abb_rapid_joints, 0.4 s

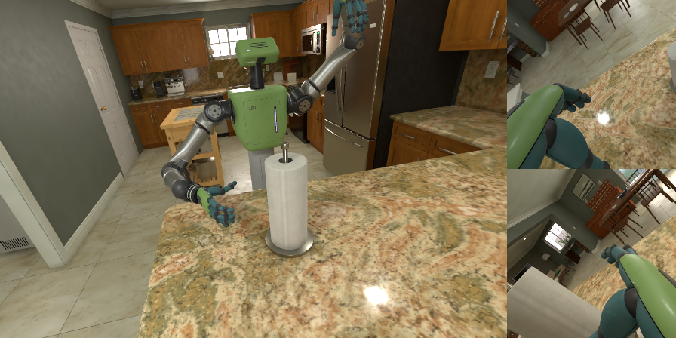R joints 25 46 -19 95 114 -28 29, 624 -221 1106, 19 98 -1, 98 -19 2, 96, tips 15 -36 106, 21 130 107, 4 131 108, -12 130 105, -30 123 86. L joints 160 42 -100 83 111 -106 44, 395 239 1523, 0 0 -100, -100 -6 0, 96, tips 15 12 123, 21 -106 124, 4 -106 125, -13 -107 122, -28 -104 102. Camera 1229 -269 1483, -89 15 -44, 22 97 -10
T_ROB_R: MoveAbsJ [24.8,46.1,-18.8,95.0,113.9,-28.1,29.3], vmax, fine, tool0;
T_ROB_R: g_MoveTo 96.0;
T_ROB_R: Set_thumb [15.3,-36.1,106.4];
T_ROB_R: Set_index [20.9,129.9,107.1];
T_ROB_R: Set_middle [4.0,130.7,108.2];
T_ROB_R: Set_ring [-12.4,130.3,104.7];
T_ROB_R: Set_little [-30.2,123.2,85.6];
T_ROB_L: MoveAbsJ [159.9,42.2,-100.2,83.2,111.3,-106.2,44.0], vmax, fine, tool0;
T_ROB_L: g_MoveTo 96.0;
T_ROB_L: Set_thumb [15.0,12.0,123.1];
T_ROB_L: Set_index [21.1,-105.6,124.2];
T_ROB_L: Set_middle [4.0,-106.2,125.3];
T_ROB_L: Set_ring [-12.5,-106.9,121.5];
T_ROB_L: Set_little [-28.1,-104.4,102.2];

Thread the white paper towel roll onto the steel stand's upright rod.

Stop;
